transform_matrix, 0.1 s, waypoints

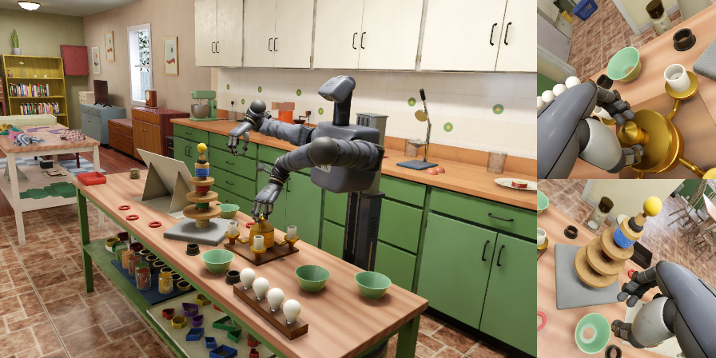R 429 -211 321, 0 0 -100, 98 21 0, 25, tips 15 27 125, 24 66 125, 6 67 125, -10 41 66, -22 39 59. L 452 111 128, 1 -1 -100, -88 -48 0, 35, tips 15 -22 125, 24 -72 125, 6 -72 125, -10 -40 63, -21 -38 57. Base. Camera 1037 1418 663, -41 -88 -26, -91 41 3
right matrix: -0.211 0.977 0.002 0.429 0.977 0.211 0.000 -0.211 0.000 0.002 -1.000 0.321; gripper: 0.025; thumb: 0.015 0.027 0.125; index: 0.024 0.066 0.125; middle: 0.006 0.067 0.125; ring: -0.010 0.041 0.066; little: -0.022 0.039 0.059
left matrix: 0.480 -0.877 0.007 0.452 -0.877 -0.480 -0.013 0.111 0.015 0.000 -1.000 0.128; gripper: 0.035; thumb: 0.015 -0.022 0.125; index: 0.024 -0.072 0.125; middle: 0.006 -0.072 0.125; ring: -0.010 -0.040 0.063; little: -0.021 -0.038 0.057
base: 0.000 0.000 0.000

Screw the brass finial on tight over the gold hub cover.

right matrix: -0.209 0.978 0.001 0.429 0.978 0.209 0.000 -0.210 0.000 0.001 -1.000 0.320; gripper: 0.024; ring: -0.010 0.041 0.065; little: -0.021 0.039 0.058
left matrix: 0.665 -0.747 0.005 0.452 -0.747 -0.665 0.000 0.110 0.003 -0.004 -1.000 0.127; gripper: 0.025; thumb: 0.015 -0.028 0.125; index: 0.024 -0.067 0.125; middle: 0.006 -0.067 0.125; ring: -0.010 -0.040 0.066; little: -0.021 -0.039 0.060
base: 0.000 0.000 -0.001
